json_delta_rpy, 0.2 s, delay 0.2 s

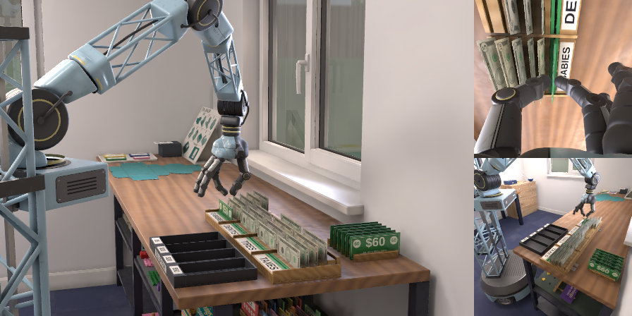R 797 10 122, -1 5 -100, -79 61 4, 4, tips 0 -16 176, 30 97 175, 0 12 178, -30 98 175. Base. Camera -819 -1223 539, 79 59 -15, 60 -80 0

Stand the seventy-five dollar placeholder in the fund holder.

{"arm": {"position": {"x": 2.2, "y": -55.0, "z": 2.9}, "rotation": {"roll": -0.3, "pitch": -0.1, "yaw": -10.6}, "grip": 0.04, "index": {"index_x": 0.0, "index_y": 3.0, "index_z": -2.2}, "ring": {"ring_x": 0.0, "ring_y": 3.8, "ring_z": -3.4}}}
